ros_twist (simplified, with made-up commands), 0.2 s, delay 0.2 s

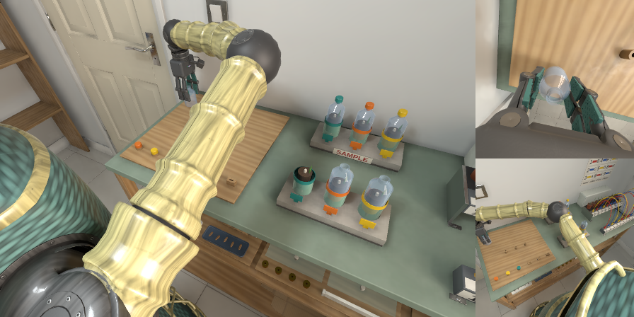R 751 308 81, 1 -1 -100, -99 -14 -1, 49. Camera 120 -429 627, 56 45 -70, 59 -81 -5

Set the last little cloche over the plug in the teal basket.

twist: {linear: {x: -0.056, y: -0.220, z: 0.045}, angular: {x: 0.00, y: 0.00, z: 0.00}}
gripper: {position: 0.046}
